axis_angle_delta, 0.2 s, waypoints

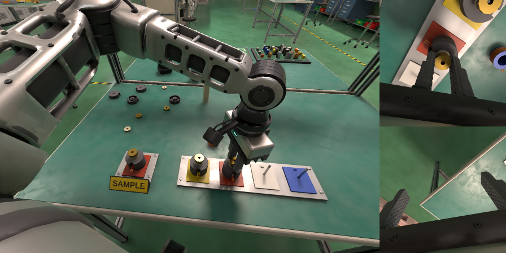R 250 -420 281, 0 1 -100, 20 98 1, 110. L 359 17 70, 0 0 -100, 78 62 0, 23. Base. Head 24 45. Camera 115 33 402, 65 29 -70, 41 -91 0

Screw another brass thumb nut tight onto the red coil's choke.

left position: 0.0 0.0 0.0; rotation: 0.00 0.00 -1.00 27.0; gripper: 1.4
base: 0.0 0.0 0.0
head: -0.1 0.0
